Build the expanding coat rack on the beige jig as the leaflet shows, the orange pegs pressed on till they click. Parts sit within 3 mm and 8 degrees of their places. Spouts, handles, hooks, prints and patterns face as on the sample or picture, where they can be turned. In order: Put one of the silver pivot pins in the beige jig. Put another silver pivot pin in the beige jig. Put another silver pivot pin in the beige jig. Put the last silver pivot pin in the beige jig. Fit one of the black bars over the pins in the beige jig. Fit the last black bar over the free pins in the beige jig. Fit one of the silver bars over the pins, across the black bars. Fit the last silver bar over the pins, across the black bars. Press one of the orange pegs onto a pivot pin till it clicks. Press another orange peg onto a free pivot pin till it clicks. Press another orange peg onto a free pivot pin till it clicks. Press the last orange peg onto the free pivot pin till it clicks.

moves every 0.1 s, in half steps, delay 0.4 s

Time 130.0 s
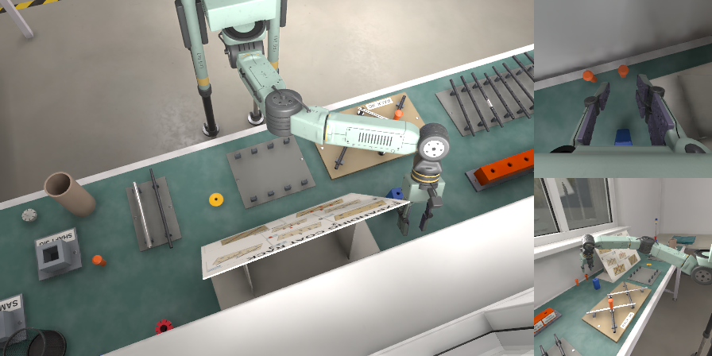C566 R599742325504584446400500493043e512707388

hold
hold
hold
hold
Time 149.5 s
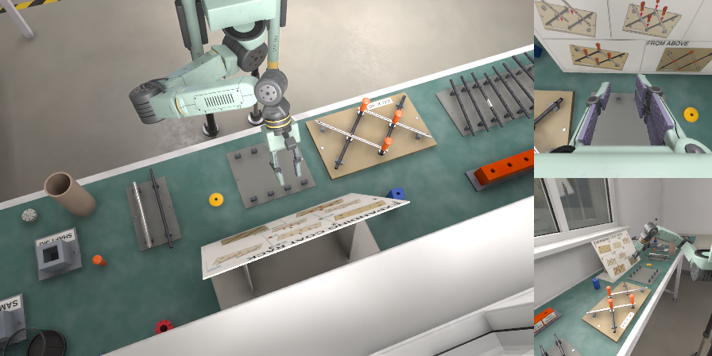C566 R511733356519584448406501467040e420721407

R401500457500520500500e475520531
R398500456500522500500e477514532
R402500458500522500500e480508530
R401498457498522501500
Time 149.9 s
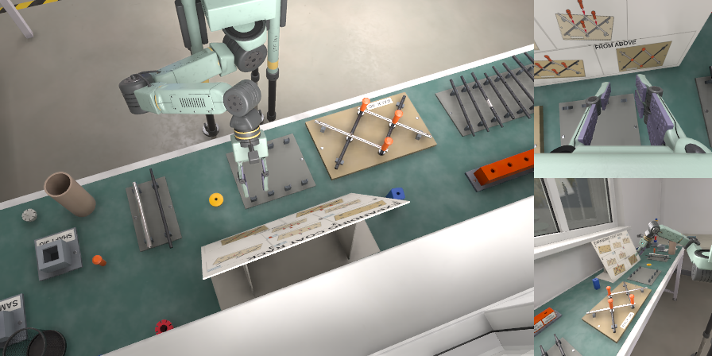C566 R489733347510584446402500483040e412724416

R402500458498520501500
R399500458501522502500
R399500458501522502500
R401498457498520501500
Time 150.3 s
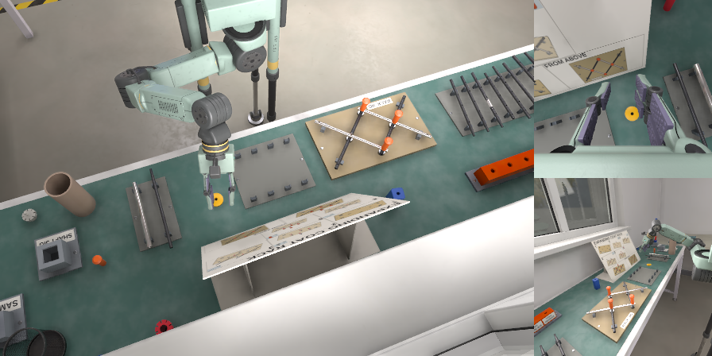C566 R467733337501584446400501498040e407726423

R402500458498520501500
R402500458500522500500
R401500457500522500500
R401498457498522501500
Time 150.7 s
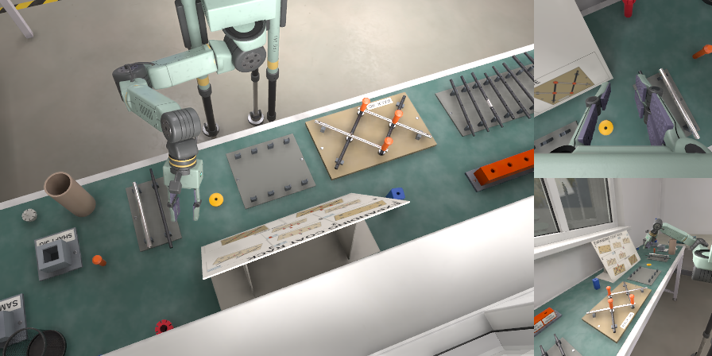C566 R445733328493584447401500514040e405726426

R401500457498522501500
R401500457498522501500
R399504455500522503500
R403508457500522503503
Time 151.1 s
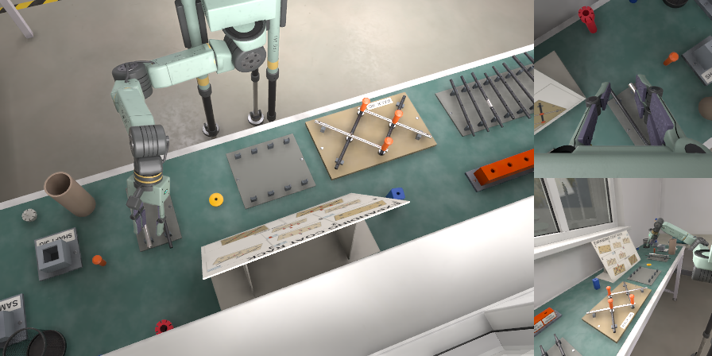C566 R423733319484585449405500530040e406724425

R410514459498518501500
R418522463498514501500
R449530475
R478532487498502501500
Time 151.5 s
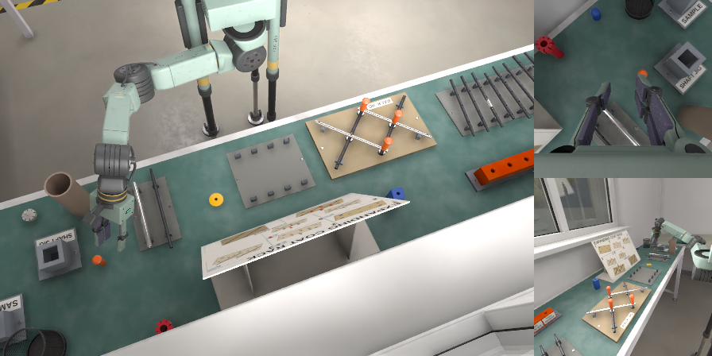C566 R401734310476585453411500545040e410721420

R494530495e496524498
R500520497
R502510499
hold
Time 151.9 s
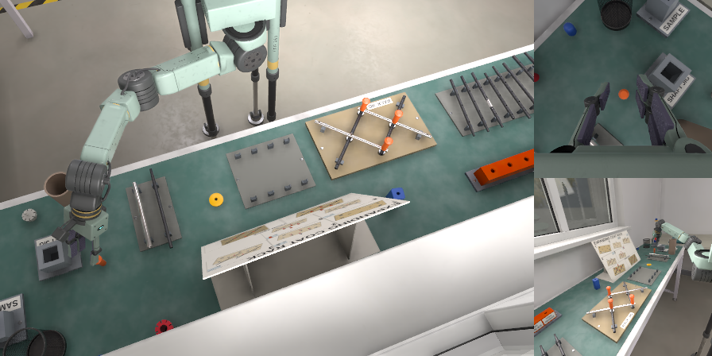C566 R389741304473585454414500550043e412723416

hold
R503522500500500500495
R503544500500500500492
R500556500
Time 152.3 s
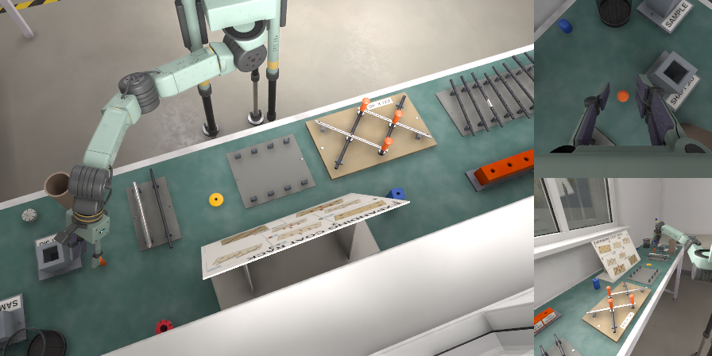C566 R388743304473584454414500551043e412725416

R500550500
R500538500
R500526500
R500512500
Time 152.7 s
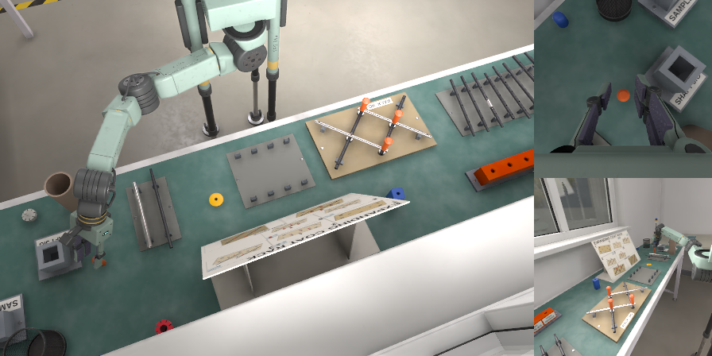C566 R389751304473584454414500551035e410730418

hold
hold
R500500500500500500465
hold
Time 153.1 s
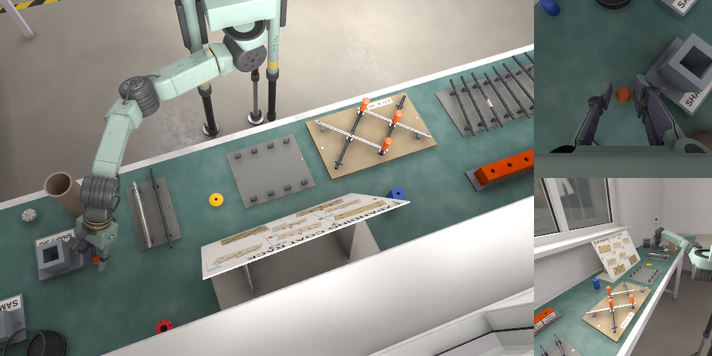C566 R389757304473584454414500551035e409733419

hold
hold
hold
hold
hold
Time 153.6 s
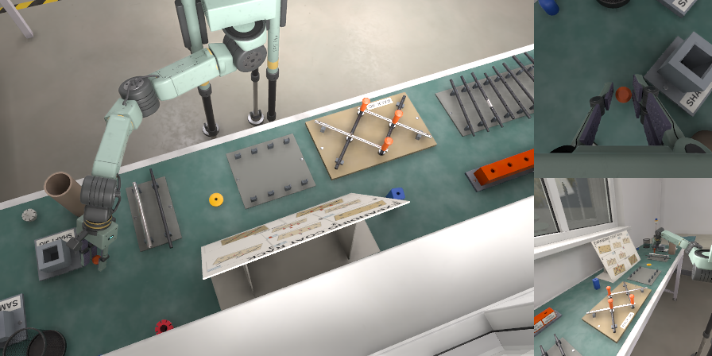C566 R389757304473584454414500551024e409733419

hold
hold
hold
R500476500
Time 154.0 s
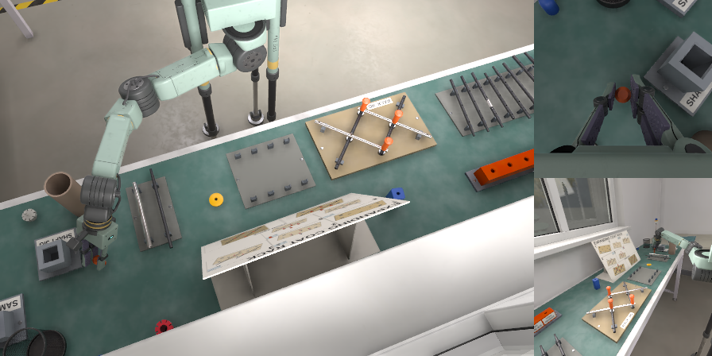C566 R389757304473584454414500551023e409733419

R503448500500498500500
R516422508500488500500
R530412517500478500500
R550414528500474500500
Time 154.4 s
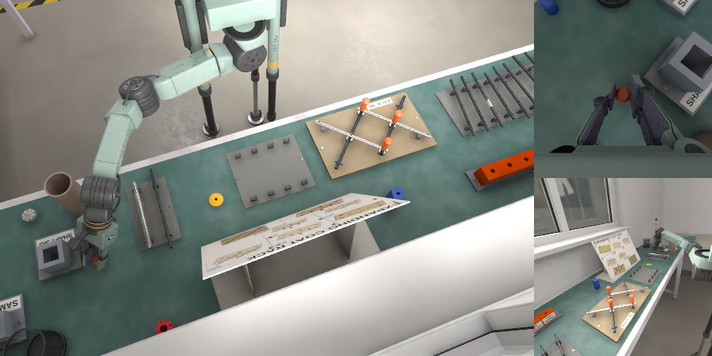C566 R389757304473584454414500551022e409732418

R567430537502474499500
R582448544502472499500
R590466548502474499500
R595478551502476499500e485510526
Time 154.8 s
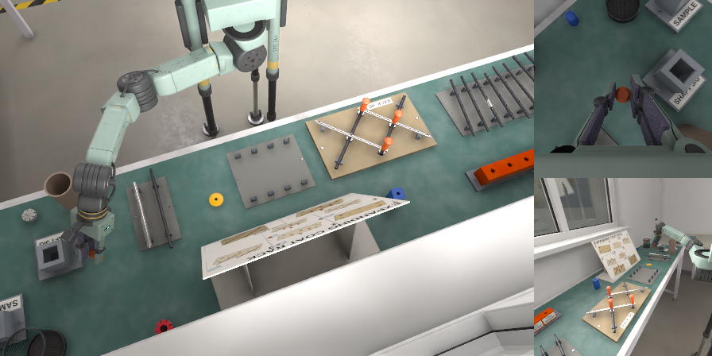C566 R393740307478584451409500541022e409724420

R599488553502476499500
R599496553502478499500
R599500553500478497500
R598502555500478497500
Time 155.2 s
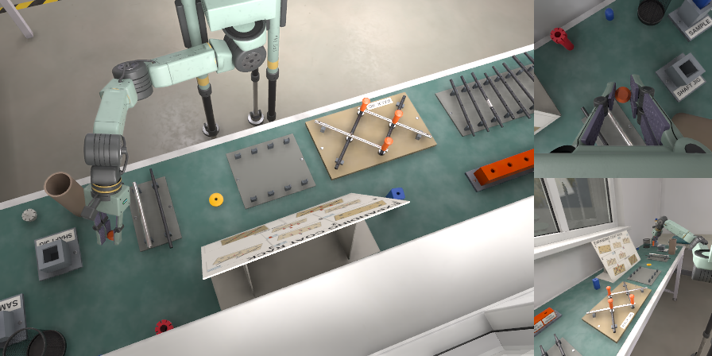C566 R412729317487584448403499522022e406723427

R598502552502478499500
R598502552502480499500
R602504554502478499500
R600502555502478499500e504506489
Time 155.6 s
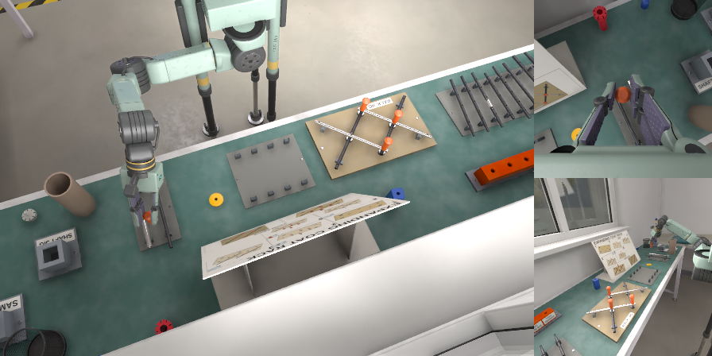C566 R433728328496584446400500506022e403725431

R598502555503478498500e509506481
R600502555503480498500
R602502554502480499500
R602502554500478500500
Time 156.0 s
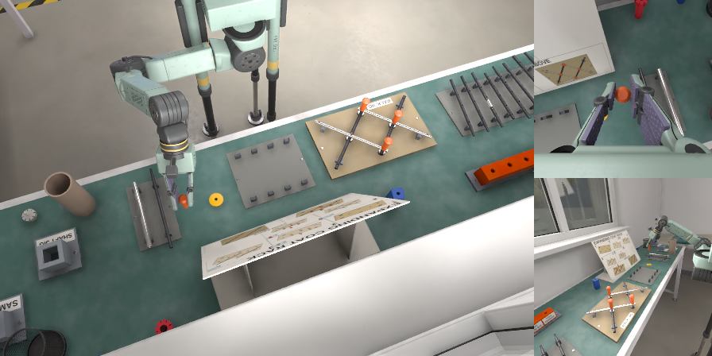C566 R454728340504584446400499490022e403726431

R599502553500478497500
R600500555500478497500
R599500553502478499500
R599500553502478499500
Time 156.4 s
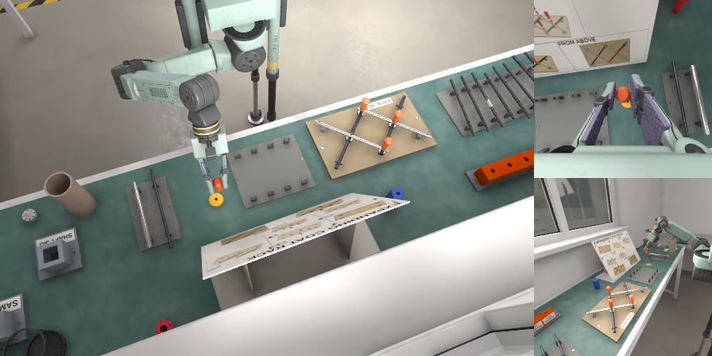C566 R475728352512584448403499476022e406725426

R599502553502478499500e537482453
R598502555502480499500e540480450
R599500553502480499500
R599500553500478500500
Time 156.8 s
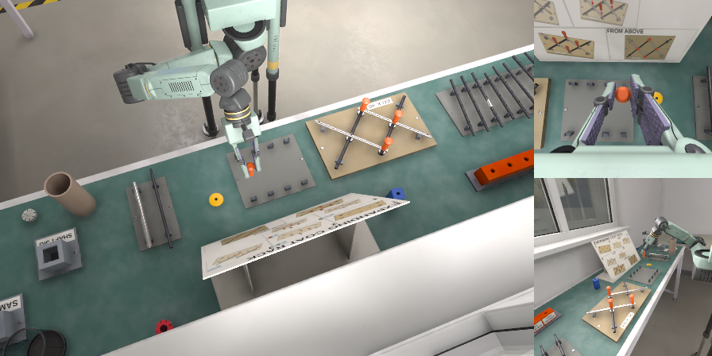C566 R497728363521584451408500460022e411720419

R598500555499478498500
R598500555500478497500
R596500553502480499500
R596502553502480499500
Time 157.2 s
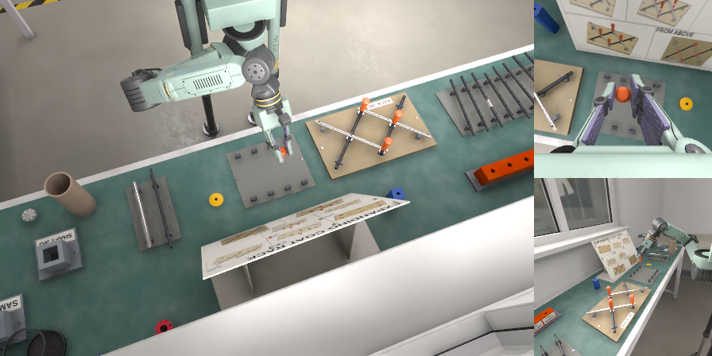C566 R518728375528585455415500447022e421714408

R596502553499478498500e576474458
R598508555499476498500e582480459
R596514553502478499500e584480465
R588524549502482499500e580482471
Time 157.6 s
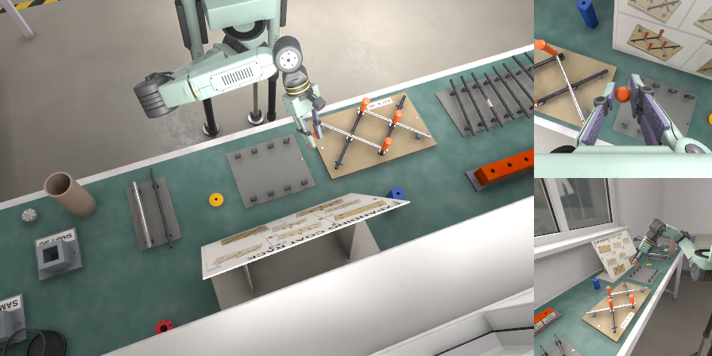C566 R540728387535585460425500434022e436706399

R575534541499488498500e579502469
R549540526e561528468
R521542512e531534477
R504532502502500499500
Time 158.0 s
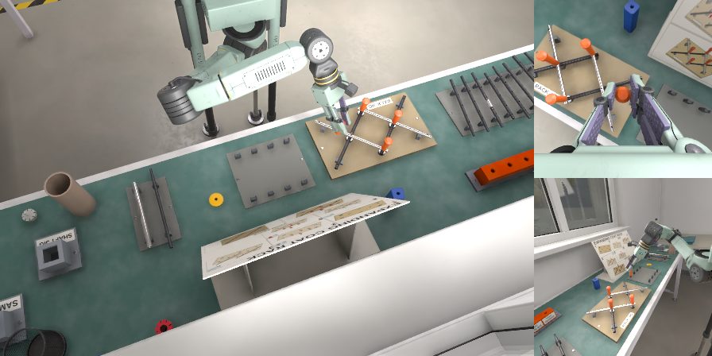C566 R561731399541585466436500423022e454701391

R500520500
R500510500
hold
hold
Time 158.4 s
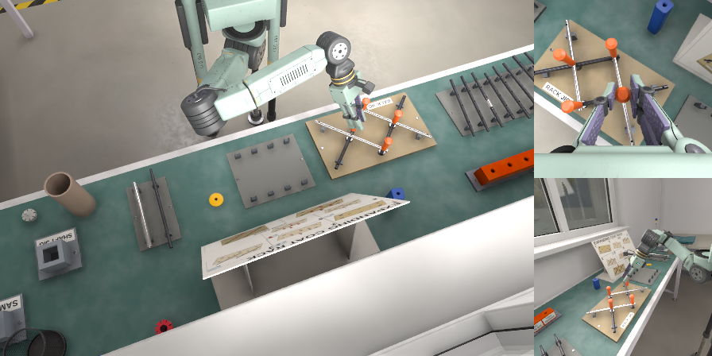C566 R569739404543584467439500421022e463706386

R499500498
hold
hold
R500510500
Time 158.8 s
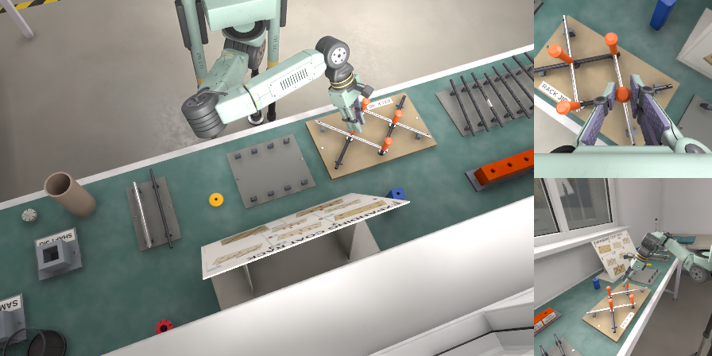C566 R569741404543584468439501421022e462706386

R500520500501500502500
R500524500
R502522499
R502522499
R502526499
R502530499
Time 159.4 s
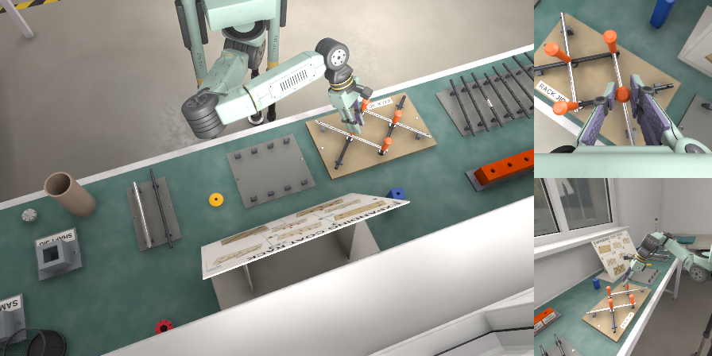C566 R569744404542585468439501421022e462707386

R502534499
R502528496
hold
hold
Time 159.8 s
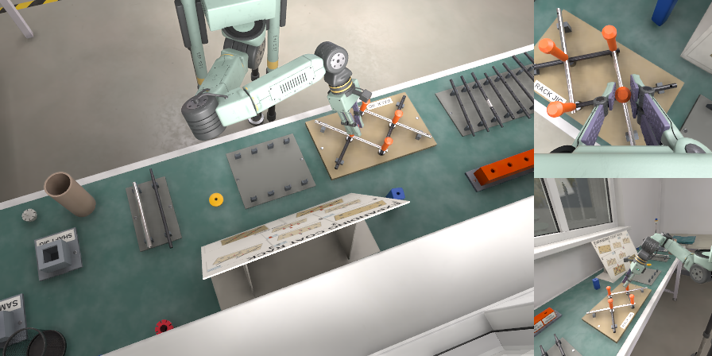C566 R570746404543584468439501421022e462708385

hold
R500516500
R498506501502500503514
R498504501
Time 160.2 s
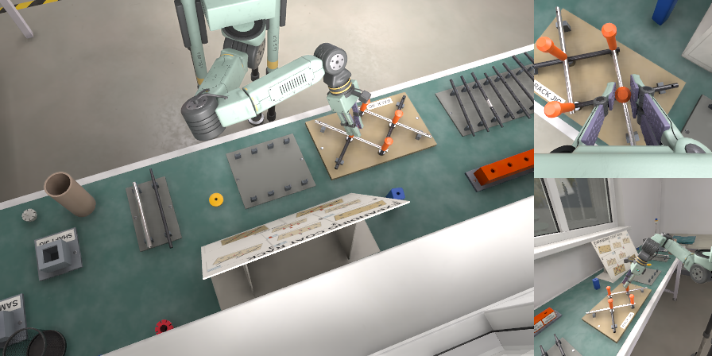C566 R570747404544584468439501421022e462709385

R500502500
R500498500
hold
hold
